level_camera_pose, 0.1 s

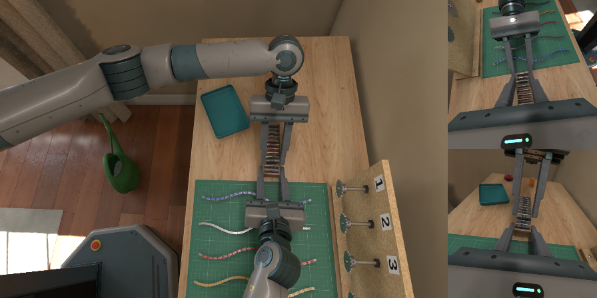R 80 688 192, 6 50 86, 100 0 -7, 43. L 82 646 217, -4 82 -57, -100 0 7, 37. Camera 710, -7 93 35, 100 7 0
R520672298506550586600500493043 L520662304496582443400500507037

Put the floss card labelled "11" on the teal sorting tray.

R520672298506550586600500492033 L520657304496582442400500507031
